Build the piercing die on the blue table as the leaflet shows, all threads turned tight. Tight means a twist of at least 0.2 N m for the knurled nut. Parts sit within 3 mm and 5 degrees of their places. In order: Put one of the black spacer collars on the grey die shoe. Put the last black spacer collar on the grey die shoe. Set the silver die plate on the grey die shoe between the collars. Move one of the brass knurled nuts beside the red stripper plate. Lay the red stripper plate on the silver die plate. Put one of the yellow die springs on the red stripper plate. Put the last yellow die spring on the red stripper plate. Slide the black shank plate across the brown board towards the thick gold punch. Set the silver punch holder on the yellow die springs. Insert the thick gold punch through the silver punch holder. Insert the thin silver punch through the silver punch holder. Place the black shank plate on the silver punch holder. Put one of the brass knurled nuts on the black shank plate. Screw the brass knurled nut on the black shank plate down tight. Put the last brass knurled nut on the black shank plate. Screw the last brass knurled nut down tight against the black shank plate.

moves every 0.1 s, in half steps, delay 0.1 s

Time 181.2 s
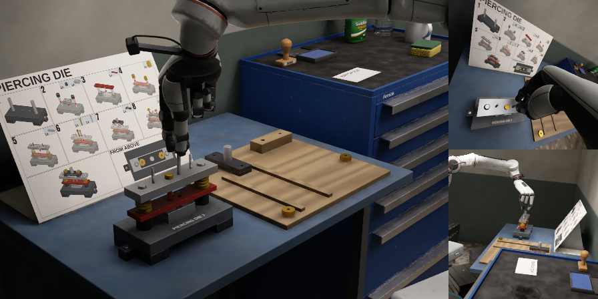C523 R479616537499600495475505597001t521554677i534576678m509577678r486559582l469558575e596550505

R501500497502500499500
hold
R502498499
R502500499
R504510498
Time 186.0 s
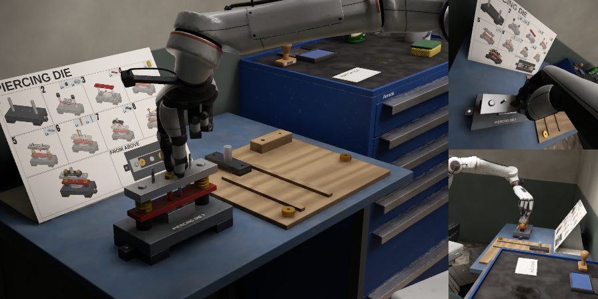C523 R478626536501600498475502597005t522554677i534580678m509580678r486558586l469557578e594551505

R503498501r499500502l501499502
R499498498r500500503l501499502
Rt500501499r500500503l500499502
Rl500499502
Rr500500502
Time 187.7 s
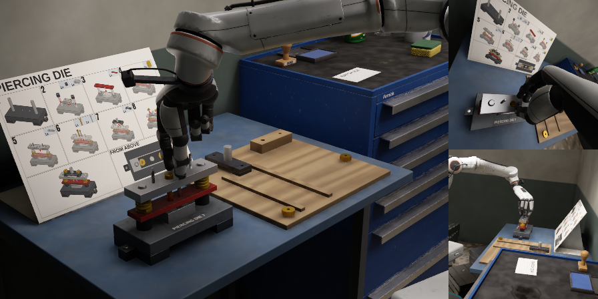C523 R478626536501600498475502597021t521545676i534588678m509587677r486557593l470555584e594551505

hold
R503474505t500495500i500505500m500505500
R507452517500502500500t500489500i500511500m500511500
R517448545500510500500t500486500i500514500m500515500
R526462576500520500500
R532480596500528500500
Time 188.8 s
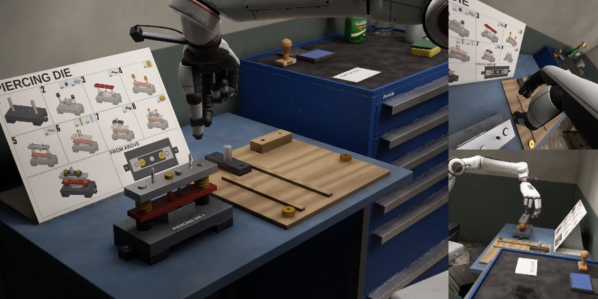C523 R488617569500600498510502599051t521530676i534603678m509603677r486557593l470555584e591553513

R534504604502538499500
R535504601504538498500
R535512601504536498500
R532524596502536499500
R526552576502536499500
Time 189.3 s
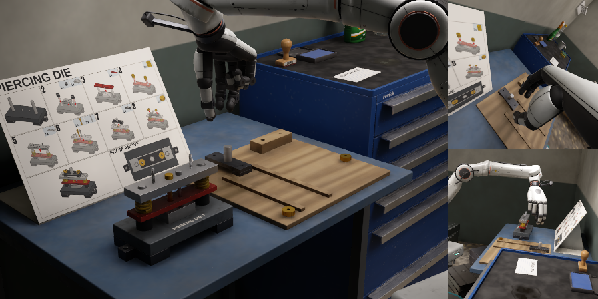C523 R497618598499600499545501590051t521530676i534603678m509603677r486557593l470555584e582561525

R519578553504536498500
R511596526504530498500
R506598508502524499500
R502580499502514499500
R502556499
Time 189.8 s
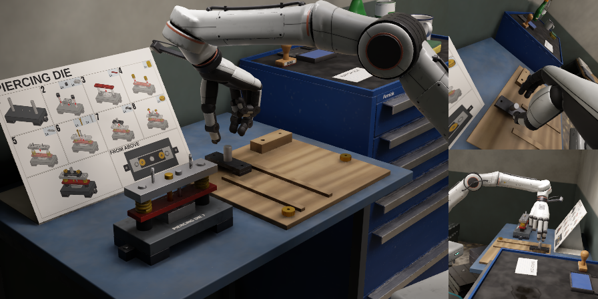C523 R501637611500600499568500573051t521530676i534603678m509604677r486557593l470555584e573572535

R504528498
R504506498501500502500
R502496499
hold
hold
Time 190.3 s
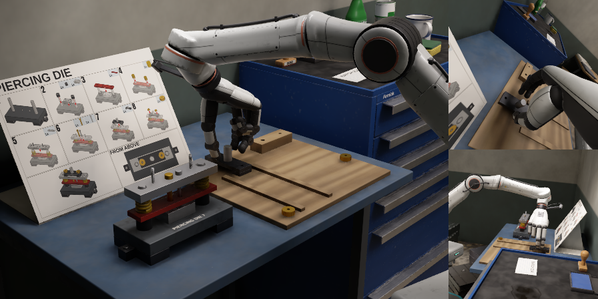C523 R501648611500600500571500570051t521530676i534603678m509604677r486557593l470555584e572573535

hold
R504512500
R504526500498502501500
R504530498
R504524498
R504514498
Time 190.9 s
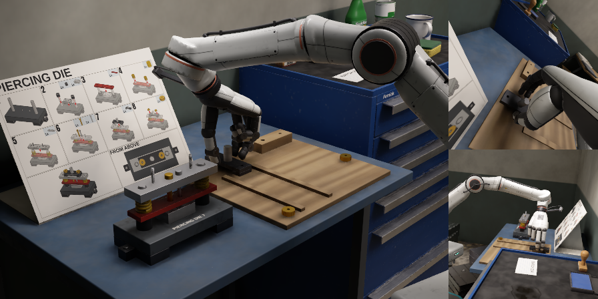C523 R501653611500600500572501570051t521530676i534603678m509604677r486557593l470555584e572574536

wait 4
R502500499
R502504499
R502504499
R502498499
Ri500501501
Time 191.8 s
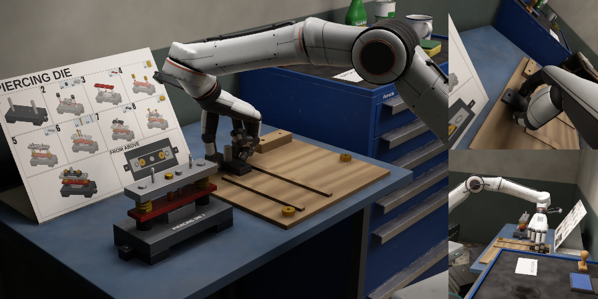C523 R501655611499600500572501570051t521530676i534603678m509604677r486557593l470555584e572574536

hold
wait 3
Rt500505501i500494500m500496501
hold
Rt500505500i500494499m500496500
Rt500506500i500494500m500494500
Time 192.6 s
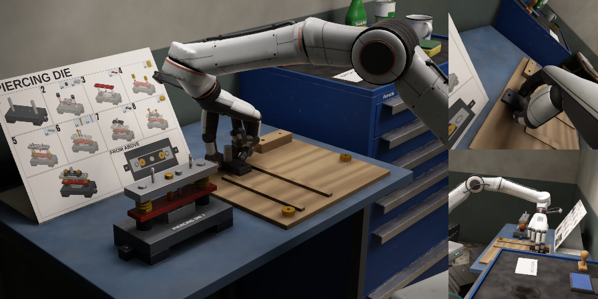C523 R501655611500600500572500570045t521533677i534599678m509601678r486557593l470555584e572574536

Rt500507499i500495500
Ri500501500m500495500
Rt500502499i500498499m500499499
Rt501514497i499492498m500494498r500500498l500500499
Rt502527492i498484496m500487495r500500496l501500496
Rt504537488i498480495m499482494
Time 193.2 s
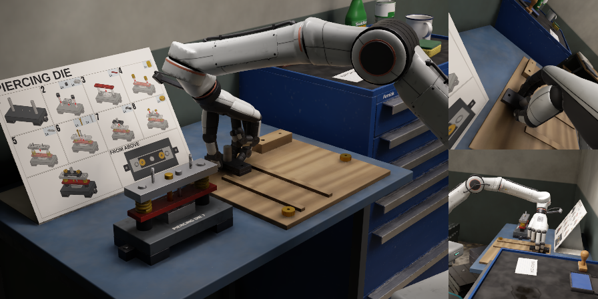C523 R501655611499600500572501570036t521537677i534595678m509595678r486558593l470555584e572574536

Rr500500496l501501496
Rm499484494r500500496l501501496
Rr499500496
Rr499501496l500501497
Rr500501496l500501497
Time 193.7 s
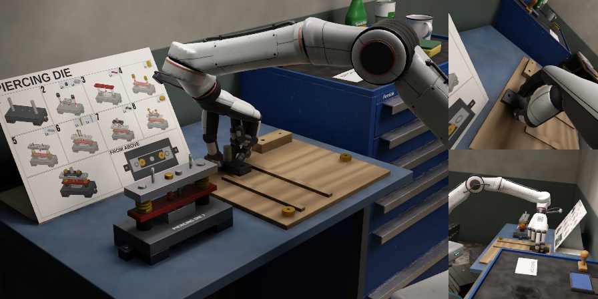C523 R501655611500600500572500570034t521538677i534593678m509594678r486557586l470557578e572574536

R504486498
R503464496r500501496l500501497
R497436486501494502500
R491412469501484502500
R485414449500470500500i497482494r499502499l500501499
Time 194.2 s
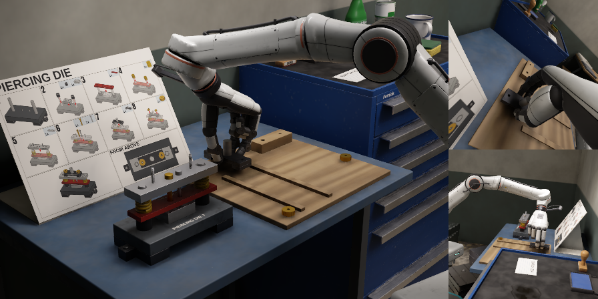C523 R501649609499600500571501571034t521538677i534593678m509594678r486559581l469558573e573572534

R479428430500456500500
R474446416500448500500
R472452411500444500500
R472454411500442500500
R472454411501442502500
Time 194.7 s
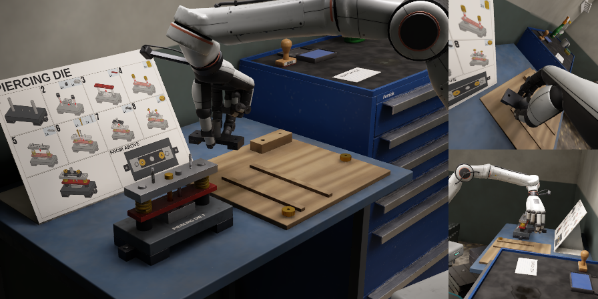C523 R495633593500600500541500591034t521538677i534593678m509594678r486560580l469559572e584559521

R473456410499442503500
R472456408498442501500
R471454409498442501500
R470454412499444503500
R473454413499444503500
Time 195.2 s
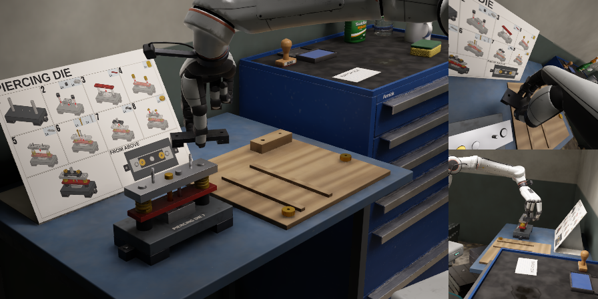C523 R486621565501600501480500598034t521538677i534593678m509594678r486560580l469559572e598550511

R472454411498442501500
R472460411496446502500
R471474414496456502500
R479496434497470504500
R488522464497486504500
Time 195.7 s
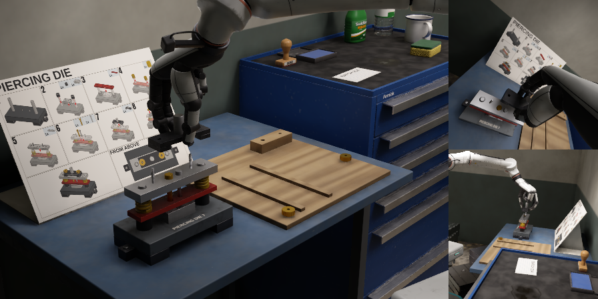C523 R479612543501600501438500578034t521538677i534593678m509594678r486560580l469559572e606547507

R498528488498496501500
hold
hold
hold
hold
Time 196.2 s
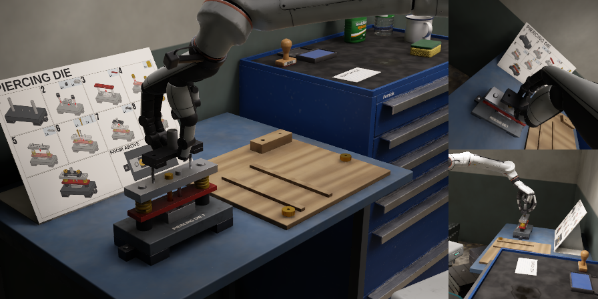C523 R476616535500600501430500571034t521538677i534593678m509594678r486560580l469559572e606547506

R500496500
R500498500498502501500
R499500503
R499500503498502501500
R499502503
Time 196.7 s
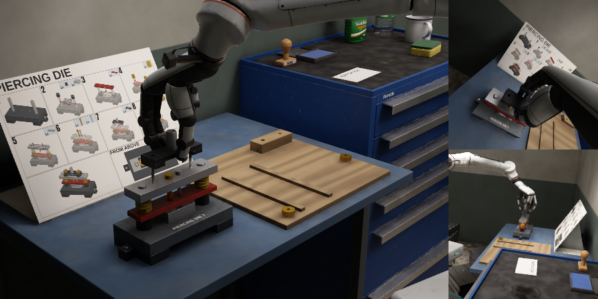C523 R475617536500600500430500572034t521538677i534593678m509594678r486560580l469559572e606547506

R501502502
R503502501
R502502499
R502502499
R502504499
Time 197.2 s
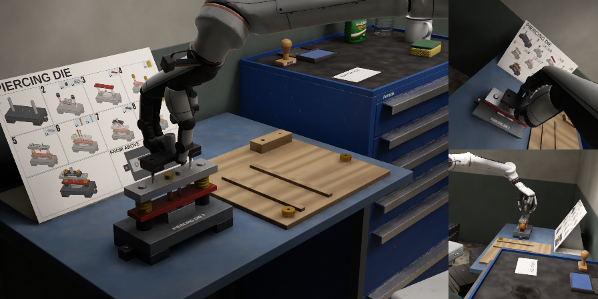C523 R475619536500600499431500572034t521538677i534593678m509594678r486560580l469559572e605547506

R503504501
hold
R503496501
hold
hold
R502506499
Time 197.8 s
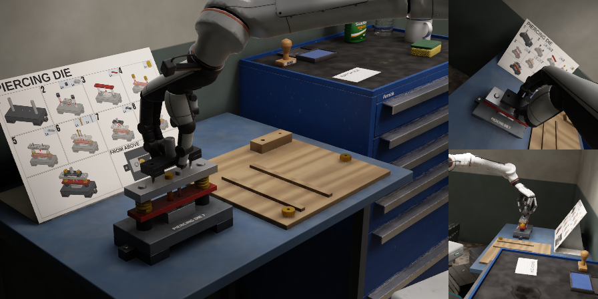C523 R475620536500600499431500572034t521538677i534593678m509593678r486560580l469559572e605547506

R502518499
R503524501
R503516501
R503506501
hold
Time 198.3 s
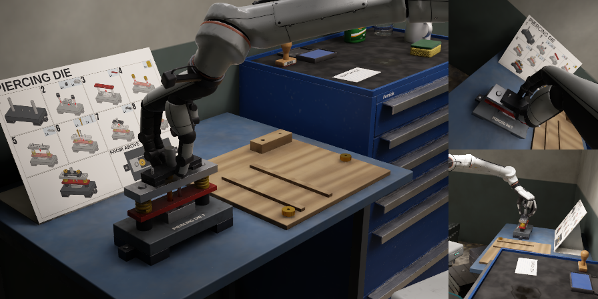C523 R475626536500600499431501572034t521538677i534593678m509593678r486560580l469559572e604548506

hold
R503500501t502519495i499491498m500492497
Rt501500500i500499500m500499500
Rt500499500i500501500m500501500
Rt500499500i500502500m500502500
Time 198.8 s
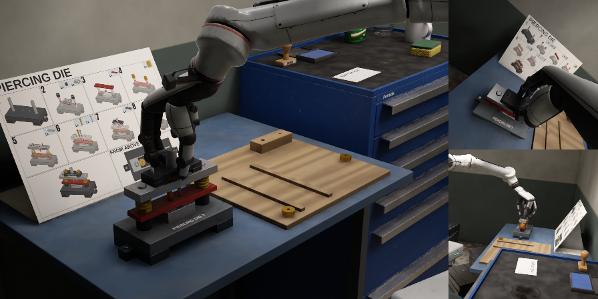C523 R475626536499600499431500572036t522536677i534593678m509593678r486560580l469559572e604548506

Rt500499500i500502500m500503500
Rt500499500i500503500m500503500
Rt500494499i500507500m500507500r500499502l501498503
R502498499t500495500r500497509l501497505
Rt500497500l501497508
Rm500501500r500499505
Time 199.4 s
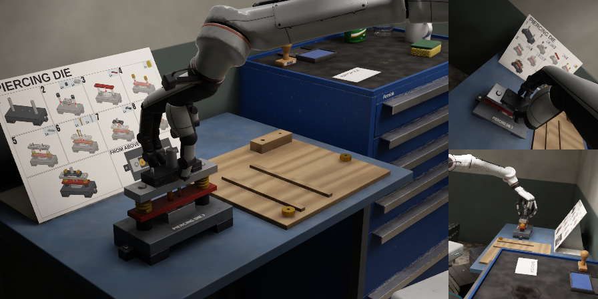C523 R475626536500600499431500572049t521530677i534601678m509601678r486558583l469557575e604548506

R503494501t500501500r500500503l500500504
R503486501i499500500r500500503l501500502
R502476499r500500503l501500503
R502470499r500500503
R503474501r500500503l500500502
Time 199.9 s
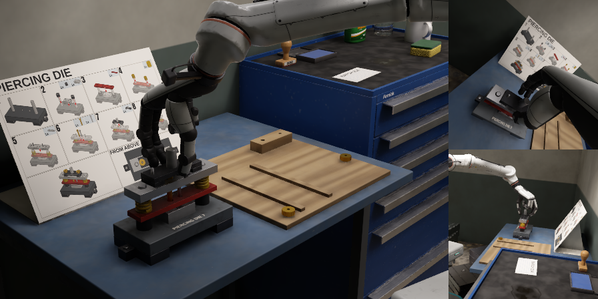C523 R475624536500600499431500572050t521530677i534602678m509602678r486557591l470556582e605548506

R503486501
Rr500500501
hold
hold
R504474500t500506500i500494500m500495500
R512450501
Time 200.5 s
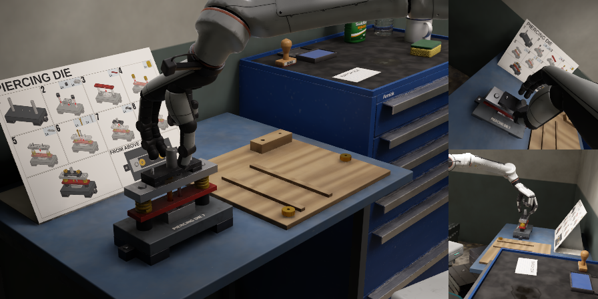C523 R475620536500600499431500572050t521530677i533602678m509602678r486557594l469556584e605547506

R538444507501494502500t500506500i500494500m500495500
R567460517500486500500t500504500i500496500m500495500
R588496522500480500500t500507498i500496499m500497499r500500499l501500499
R594534521500474500500t500501500i500499500m500498500r500499500l501500500
R594554521499470498500t500505499i500497499m500498499r500500499
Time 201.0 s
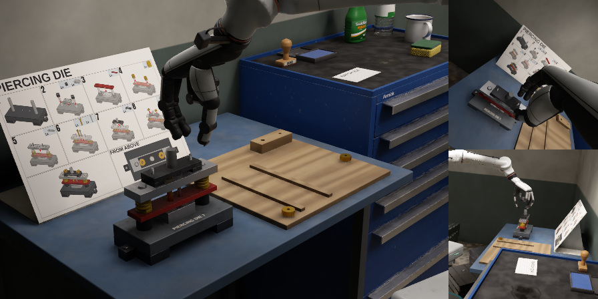C523 R488611539499600500424500565033t522539676i533593678m509595678r486557594l470556584e619544506

R593554522499470498500t500510498i500495499m500495499r500500496l500500497
R594554521500472500500t500499500i500501500m500500501r500501500l500500501
R594552521500472500500l500500501
R593552522499472498500r500500503
R588554522499472498500m500501500
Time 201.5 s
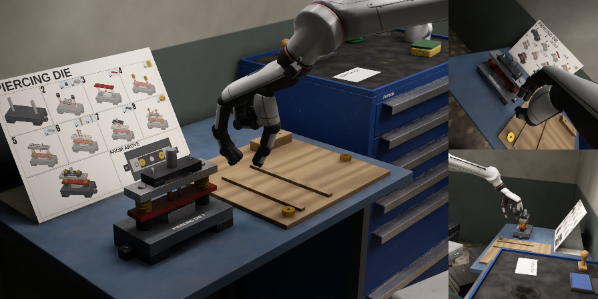C523 R513627545499600500409499541029t522542676i533592678m509593678r486557593l470556584e641545499

R577566518500474500500
R561576513502476499500
R536572508501484497500
R516558505
R507534501
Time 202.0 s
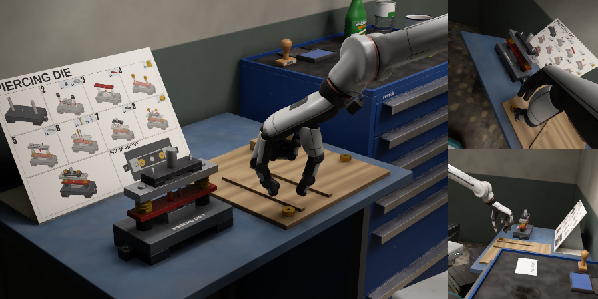C523 R531645549499600500402499520033t522540676i533594678m509594678r486557594l470556584e646546493

hold
hold
hold
hold
hold
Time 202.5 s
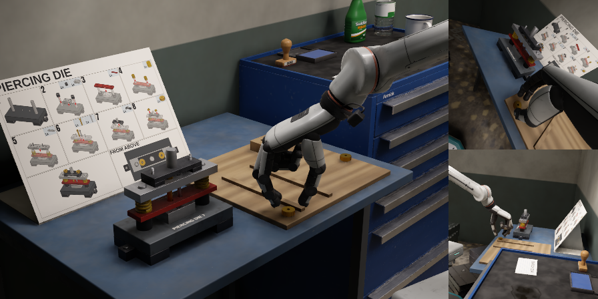C523 R532649549500600500402500520033t522540676i533594678m509594678r486557594l470556584e644546494

hold
R498500501
hold
hold
hold
R503510501
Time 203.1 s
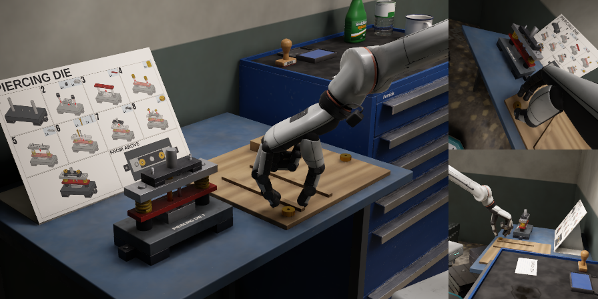C523 R532649549500600500402500520033t522540676i533594678m509594678r486557594l470556584e644545494

R503520501498498501500
R502522499
R503520501
hold
R503502501
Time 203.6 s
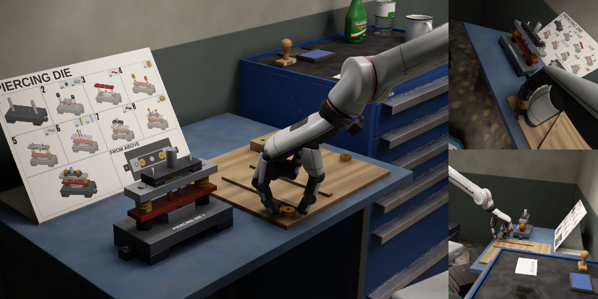C523 R532654549500600500402500519033t522540676i533594678m509594678r486557594l470556584e642545495

hold
R502500499
hold
R500502500
R500506500
hold
R503498501
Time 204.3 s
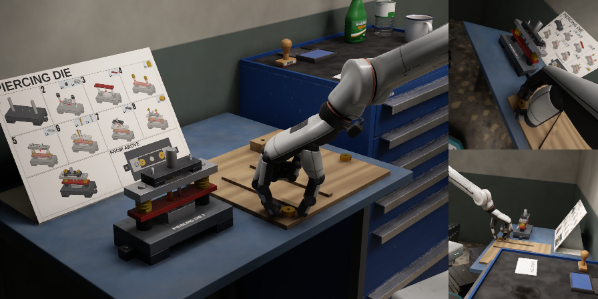C523 R532655549499600500402500519032t522540676i533593678m509594678r486557594l470556584e642545496

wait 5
Rt500502500i500498500m500497500
Rt500504500i500496500m500495500
Ri500496500m500495500
Rt500503500i500496500m500495500
Rt500503500i500496500m500495500
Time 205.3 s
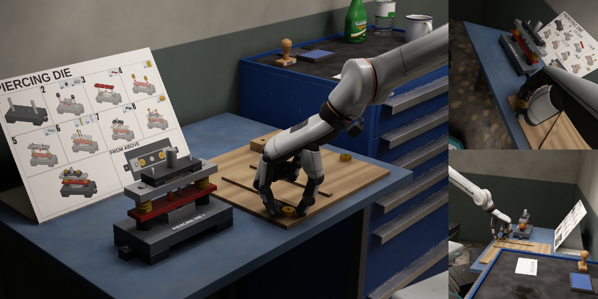C523 R532655549500600500402500519027t522542676i533591678m509590678r486557594l470556584e642545496

Ri500496500m500495500
Rt499503500i500496500m500498500
Rt499498500i500495500m500500499
Ri500495500
Rt500501500i500500499m500498499
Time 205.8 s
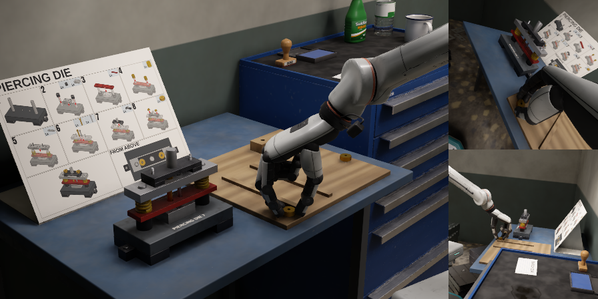C523 R532655549500600500402500519019t521544677i533584678m509586678r486557594l470556584e642545496

Rt501508498i500500499m500496499r500500498l500500499
Rt501511498m500496499r500500496l501500496
Rt501506499m500497499r500500496
Rr500500496l501501496
Rt500505499i499498500m500496499r500500496l500501496
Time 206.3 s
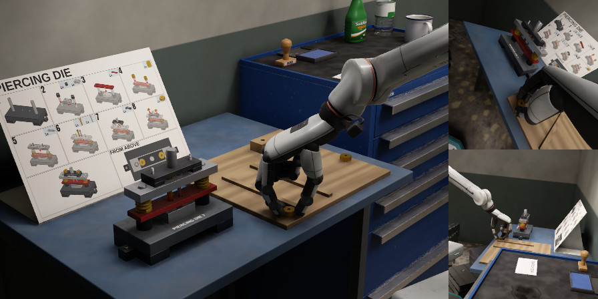C523 R532655549500600500402500519017t522546676i534584677m509585678r486557591l470556582e642545496

Rt500507499r500500496
Rt500507498r500501496l500501497
Ri500498499r500501496l500501497
Rr500501496l500501497
hold
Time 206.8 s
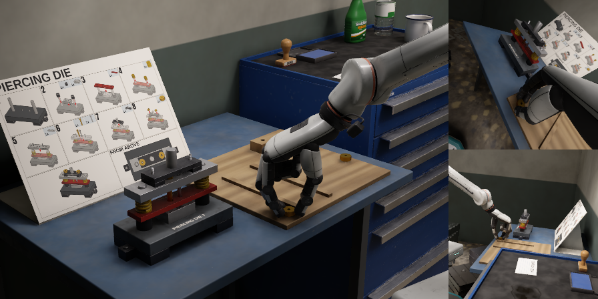C523 R532655549500600500402500519017t522546676i533584678m509585678r486558584l470558576e642545496

Rt499506499m499495498r499502498l500501498
hold
hold
R500474500r500502499
R500446500
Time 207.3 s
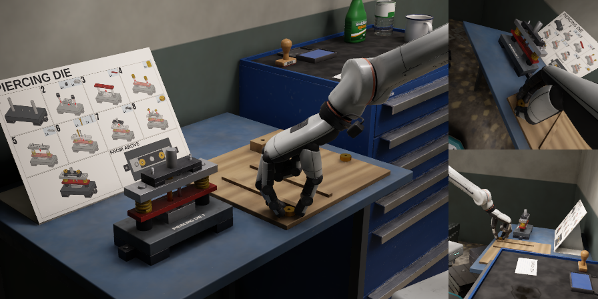C523 R532655549500600500402500519017t522546677i534584677m509585678r486559581l469559573e642545496

R501418502t500507498
R501400502
R500390500499500498500t500508498m500495498r500501499
R493390499t499508498i499497500m500494498
R471400492t499509497i499497499m500494497l500501499
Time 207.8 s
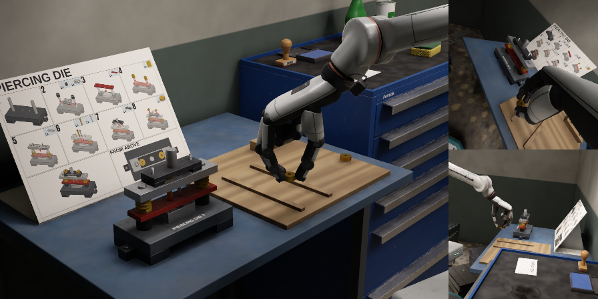C523 R532632549499600500402499519017t522546677i534584677m509585678r486561580l469559573e649547491

R446412483499498498500
R424442474
R406468470500496500500
R399484467
R397488466501498502500
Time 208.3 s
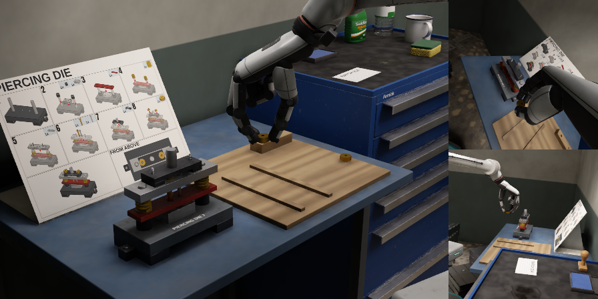C523 R515613544501600500402501517016t522546676i533583677m509585678r486561580l468560572e641545498

R397488466501498502500
R398490465499496503500
R398490465
R398492465500498504500
R399500467500498504500
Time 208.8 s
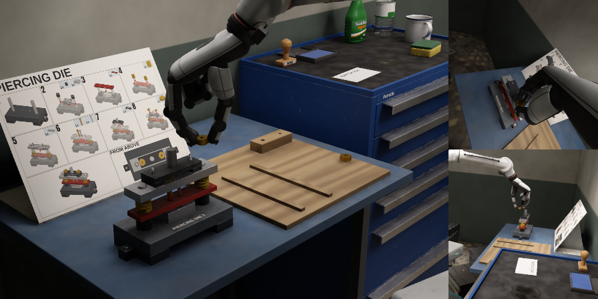C523 R487610534502600500401502515016t522546676i533583677m509585678r486562580l468560572e619545507

R410514470
R442530480499498503500
R475540491
R495526498
R500508500500500504500
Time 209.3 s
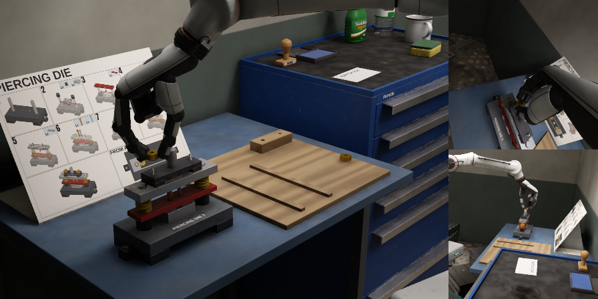C523 R467616527502600500401502514016t522546676i533583677m509585678r486562580l468560572e602549509

R503498501
Rt499505499i500499500m500495498
hold
hold
Rl501499501
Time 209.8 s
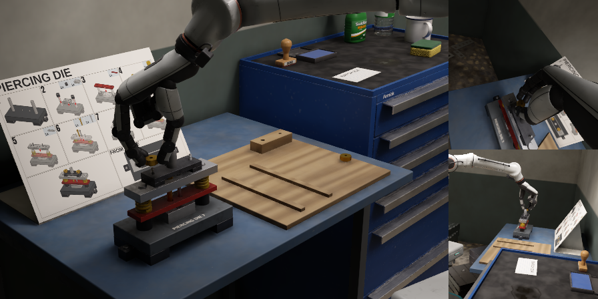C523 R467617527501600500401501514017t521545676i533583678m509585678r486562580l468560572e602548509

hold
R504498500
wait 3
R502498499
R501502497
R500506496
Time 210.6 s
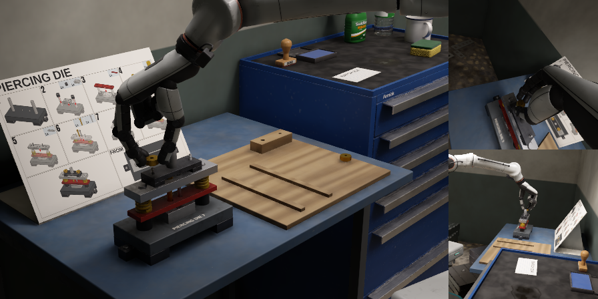C523 R467617527501600500401501514017t521545676i533583678m509585678r486562580l469559573e602548509

R501506497
R503506501
R503508501
R504510500
R503496501t499507498m500495498
